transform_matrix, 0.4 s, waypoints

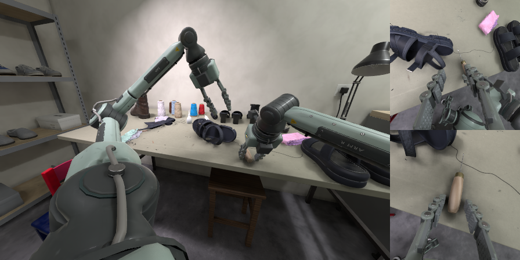R 487 353 25, 34 45 -83, 80 -60 0, 43. L 430 469 189, 54 -3 -84, 59 -70 41, 44. Camera 112 82 287, 44 82 -36, 88 -47 0
right matrix: 0.496 0.801 0.335 0.487 0.664 -0.598 0.449 0.353 0.560 0.000 -0.828 0.025; gripper: 0.043
left matrix: 0.600 0.593 0.537 0.430 0.718 -0.695 -0.034 0.469 0.353 0.406 -0.843 0.189; gripper: 0.044

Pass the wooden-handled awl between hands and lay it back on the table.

right matrix: 0.497 0.801 0.335 0.465 0.663 -0.599 0.449 0.324 0.560 -0.001 -0.829 0.079
